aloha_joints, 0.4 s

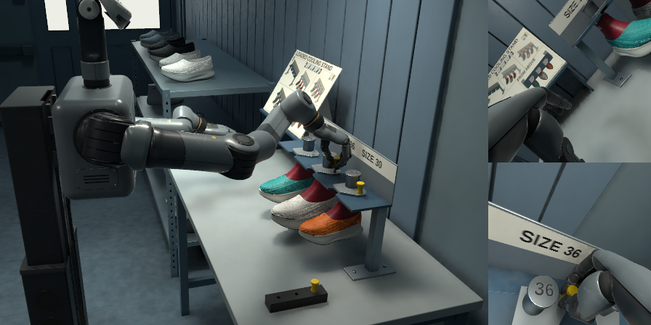R joints 77 10 -64 61 30 -81 87, 717 89 269, 13 6 -99, 94 -33 10, 4, tips 17 36 123, 24 56 124, 6 57 125, -13 51 121. L joints -36 50 16 119 31 -30 14, 446 532 145, 33 20 -92, -94 0 -34, 96, tips 17 12 122, 29 -105 124, 6 -107 125, -18 -107 121. Torso joints 779. Base. Camera 189 -1221 834, 17 91 -38, 98 -18 2
[-0.633, 0.875, 0.279, 2.071, 0.534, -0.527, 0.243, 1.00, 0.017, 0.012, 0.122, 0.029, -0.105, 0.124, 0.006, -0.107, 0.125, -0.018, -0.107, 0.121, 1.340, 0.173, -1.123, 1.072, 0.527, -1.418, 1.514, 0.04, 0.017, 0.036, 0.123, 0.024, 0.056, 0.124, 0.006, 0.057, 0.125, -0.013, 0.051, 0.121, 0.779, 0.000, 0.000, 0.000]

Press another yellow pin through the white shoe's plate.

[-0.628, 0.877, 0.277, 2.068, 0.534, -0.528, 0.243, 1.00, 0.017, 0.012, 0.122, 0.029, -0.106, 0.124, 0.006, -0.107, 0.125, -0.018, -0.107, 0.121, 1.315, 0.160, -1.139, 1.048, 0.508, -1.385, 1.525, 0.00, 0.023, 0.070, 0.105, 0.023, 0.038, 0.116, 0.006, 0.042, 0.117, -0.013, 0.051, 0.121, 0.779, 0.000, 0.000, 0.000]
